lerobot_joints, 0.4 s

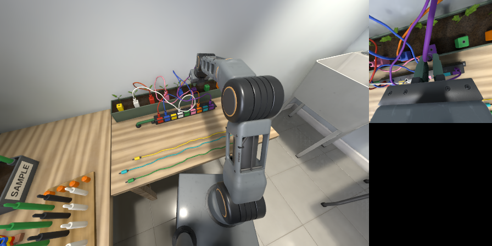R joints -10 25 84 4 40 -9, 640 110 172, 49 13 -86, 27 -96 0, 13. Torso joints 343. Base. Head 1 53. Camera 14 168 603, 60 1 -80, 2 -100 0
{"j1.pos": -9.8, "j2.pos": 25.4, "j3.pos": 84.4, "j4.pos": 4.4, "j5.pos": 40.1, "j6.pos": -8.5, "grip.pos": 14, "t1.pos": 343.1, "forward.pos": 0.0, "left.pos": 0.0, "turn_left.pos": 0.0, "pan.pos": 1.0, "tilt.pos": 52.9}

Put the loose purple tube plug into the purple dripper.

{"j1.pos": -9.8, "j2.pos": 25.8, "j3.pos": 85.4, "j4.pos": 4.6, "j5.pos": 38.8, "j6.pos": -8.6, "grip.pos": 0, "t1.pos": 343.1, "forward.pos": -0.1, "left.pos": 0.0, "turn_left.pos": 0.0, "pan.pos": 0.9, "tilt.pos": 52.9}
